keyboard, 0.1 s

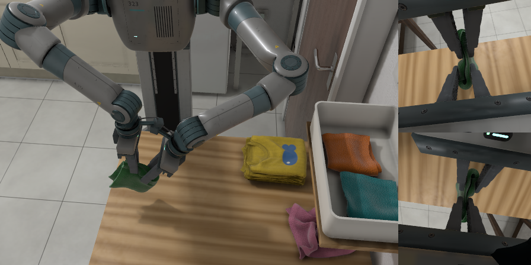R -209 998 774, -3 100 0, -8 0 -100, 11. L -174 1026 763, -57 82 5, 9 0 100, 26. Base. Camera 1184, -1 74 68, 100 1 0

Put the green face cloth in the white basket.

R> x6 L> w1 x10
